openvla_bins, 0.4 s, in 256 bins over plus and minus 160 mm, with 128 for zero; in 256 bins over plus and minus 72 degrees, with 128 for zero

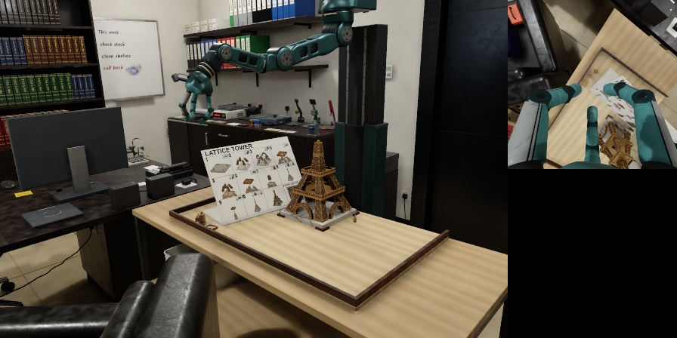R -211 -181 1361, -22 91 35, 68 -12 73, 40, tips 0 -28 152, 25 14 152, -24 14 152. Base. Camera 594, -4 -96 -26

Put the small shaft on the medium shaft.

128 147 133 128 128 128 69 128 128 128 128 128 128 128 128 128 128 128 128
